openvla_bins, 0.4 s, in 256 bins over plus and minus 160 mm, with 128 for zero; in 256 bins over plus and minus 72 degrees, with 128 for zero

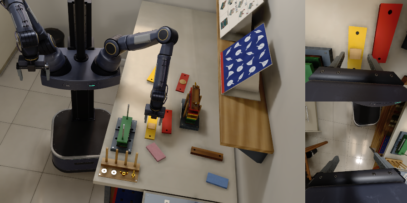R -559 -114 1605, -13 68 72, 98 -2 19, 110. L 1 118 1952, -13 68 72, 98 18 0, 72. Base. Camera 1535, 13 -68 -72

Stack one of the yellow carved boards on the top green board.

128 128 128 128 128 128 255 125 143 144 128 128 128 167 128 128 128
